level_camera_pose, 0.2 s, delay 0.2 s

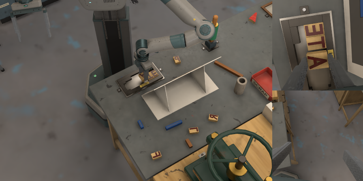R -541 1282 1144, 8 85 -52, -99 0 -15, 128. L -42 1770 1250, -1 100 0, 50 0 -87, 49. Base. Camera 2682, -4 84 54, 100 5 0
R365820536508585448401500485128 L490943562499600500550500413049 B500500500

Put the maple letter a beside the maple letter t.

R365820536508585447401500485128 L489946563499600500550500413039
